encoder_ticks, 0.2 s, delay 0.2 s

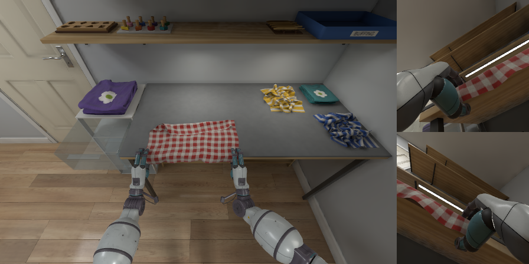R joints 16 29 -42 83 -127 -66 149, 617 -188 782, 100 5 -7, 7 0 100, 54, tips 22 21 153, 30 95 155, 6 95 155. L joints 6 12 -3 81 9 52 3, 618 276 781, 99 -6 -8, -8 0 -100, 46, tips 22 -26 153, 30 -91 154, 6 -94 154. Torso joints 523. Base. Head 0 49. Camera 161 0 1495, 66 0 -75, 0 -100 0
2235,2382,1575,2987,604,1297,3744,54,22,21,153,30,95,155,6,95,155,2113,2183,2018,2973,2155,2643,2086,46,22,-26,153,30,-91,154,6,-94,154,523,0,0,2048,2048,2603

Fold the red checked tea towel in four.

2234,2385,1576,2995,606,1300,3740,36,23,35,151,30,84,154,6,88,154,2111,2183,2019,2979,2155,2639,2085,47,21,-24,154,30,-92,155,6,-92,154,523,0,0,2048,2046,2603
